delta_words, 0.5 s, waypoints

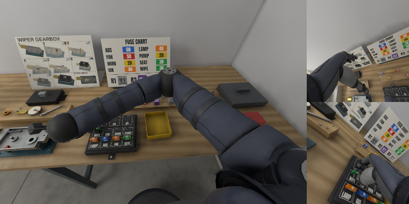R -243 452 264, -1 100 3, -8 -3 100, 4, tips 15 36 124, 23 55 125, 6 55 125, -10 43 56, -22 42 51. L -240 -17 404, 0 100 0, 34 0 -94, 96, tips 15 12 123, 21 -106 124, 4 -106 125, -13 -107 122, -28 -104 102. Base. Head -20 47. Camera 506, 0 73 68, 100 0 0

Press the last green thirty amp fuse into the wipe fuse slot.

R right 52 up 27 away 46 tipaway 0 open 20t500490500i500511500m500511500r500498503l500499503 L right 1 up 1 B500500500
